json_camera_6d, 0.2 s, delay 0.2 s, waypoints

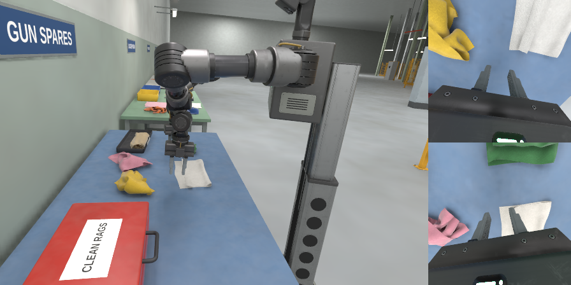R -205 22 1381, -7 95 32, 95 -4 32, 40. L -147 115 1052, -13 94 30, 98 7 19, 37. Base. Camera 1351, 7 -95 -32
{"right": {"position": [-0.205, 0.022, 1.381], "rotation": [-0.316, -0.323, 0.892, 0.946, -0.038, 0.321], "gripper": 0.040}, "left": {"position": [-0.147, 0.115, 1.052], "rotation": [-0.159, -0.323, 0.933, 0.979, 0.074, 0.192], "gripper": 0.037}, "base": [0.000, 0.000, 0.000]}

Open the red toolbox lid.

{"right": {"position": [-0.198, 0.000, 1.427], "rotation": [-0.582, -0.299, 0.756, 0.810, -0.132, 0.572], "gripper": 0.043}, "left": {"position": [-0.129, 0.110, 0.948], "rotation": [-0.158, -0.320, 0.934, 0.959, 0.175, 0.222], "gripper": 0.037}, "base": [0.001, 0.000, 0.000]}
